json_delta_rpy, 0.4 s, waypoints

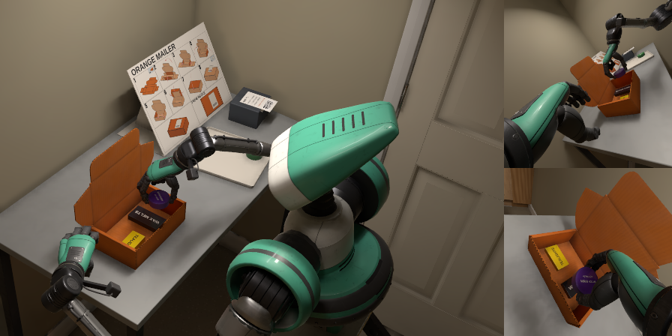R 525 -38 917, 0 1 -100, 86 51 0, 48, tips 15 14 124, 24 78 125, 6 77 125, -10 42 56, -22 42 51. L 504 261 965, 28 -51 -82, -40 71 -58, 57, tips 14 -11 124, 21 -83 125, 4 -83 125, -12 -84 121, -27 -86 109. Base. Camera -243 1056 2158, 32 -70 -64, -86 -50 12

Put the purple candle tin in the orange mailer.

{"right": {"position": {"x": 9.0, "y": 98.8, "z": 0.3}, "rotation": {"roll": 0.0, "pitch": -0.3, "yaw": 0.0}, "grip": 0.35, "thumb": {"thumb_x": 2.5, "thumb_y": 29.8, "thumb_z": -7.0}, "index": {"index_x": -1.3, "index_y": -15.3, "index_z": -2.8}, "middle": {"middle_x": -0.2, "middle_y": -14.3, "middle_z": -4.0}, "ring": {"ring_x": -0.2, "ring_y": 0.2, "ring_z": -0.2}, "little": {"little_x": 0.4, "little_y": 0.0, "little_z": -0.1}}, "left": {"position": {"x": -0.3, "y": 0.0, "z": -0.1}, "rotation": {"roll": -0.1, "pitch": 0.0, "yaw": 0.0}, "thumb": {"thumb_x": 0.3, "thumb_y": -0.4, "thumb_z": -0.3}, "index": {"index_x": 0.0, "index_y": -0.8, "index_z": -0.1}, "middle": {"middle_x": 0.0, "middle_y": 0.1, "middle_z": 0.0}, "little": {"little_x": 0.1, "little_y": -0.4, "little_z": -0.2}}, "base": {"forward": -0.1, "left": 0.0, "turn_left": 0.0}}
